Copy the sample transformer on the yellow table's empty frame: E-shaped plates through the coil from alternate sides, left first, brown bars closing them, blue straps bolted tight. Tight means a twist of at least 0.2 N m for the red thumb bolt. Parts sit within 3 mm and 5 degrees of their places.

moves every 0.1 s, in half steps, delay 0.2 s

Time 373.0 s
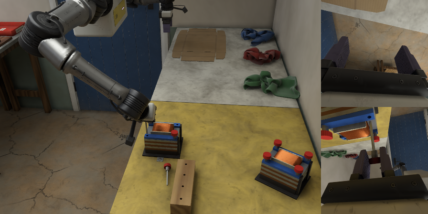C533 R480660480511573567401500517023e412578470 L504658703500600500487500401094e449627762

R500502500
R500504500
R500506500
R500508500
R500510500498500501500
R500512500
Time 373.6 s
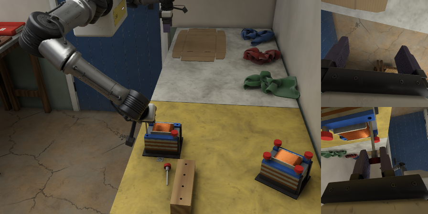C533 R480661480511573567401500517023e413579470 L504658703500600500487500401094e449627762

R500512500
R500512500
R500512500
R499512498
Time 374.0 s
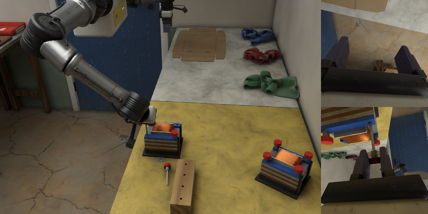C533 R480663480511574567401500517023e414580470 L504658703500600500487500401094e449627762

R499512498
R502512499
R502512499
R500512500
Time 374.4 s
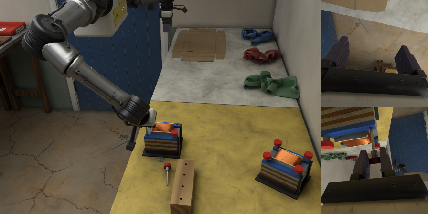C533 R480666480511574567401500517023e415581469 L504658703500600500487500401094e449627762

R500512500
R500510500
R500510500
R500512500
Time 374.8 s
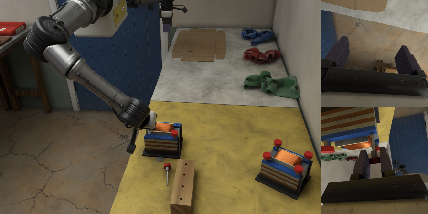C533 R480668480511574567401500517023e416582469 L504658703500600500487500401094e449627762

R500512500
R500512500
R500512500
R500512500
